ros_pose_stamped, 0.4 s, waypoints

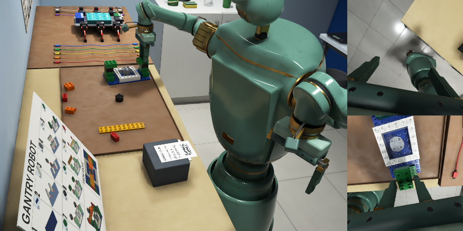R 206 -526 914, 0 0 -100, -19 -98 0, 39. L 360 355 1038, 0 0 -100, 9 -100 0, 110. Base. Camera 943 635 1563, -52 -64 -57, -81 58 9
right_pose: {position: {x: 0.2062, y: -0.5261, z: 0.9145}, orientation: {x: -0.996, y: 0.094, z: 0.000, w: 0.002}}
right_gripper: {position: 0.0386}
left_pose: {position: {x: 0.3598, y: 0.3552, z: 1.0378}, orientation: {x: -0.999, y: -0.047, z: -0.001, w: 0.001}}
left_gripper: {position: 0.1100}
base: {forward: 0.0000, left: 0.0000, turn_left: 0.000}

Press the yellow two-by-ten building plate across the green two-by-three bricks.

right_pose: {position: {x: 0.2384, y: -0.4954, z: 0.9346}, orientation: {x: -0.995, y: 0.095, z: -0.003, w: 0.005}}
right_gripper: {position: 0.0476}
left_pose: {position: {x: 0.3603, y: 0.3553, z: 1.0372}, orientation: {x: -0.999, y: -0.047, z: -0.001, w: 0.001}}
base: {forward: 0.0002, left: 0.0002, turn_left: 0.000}
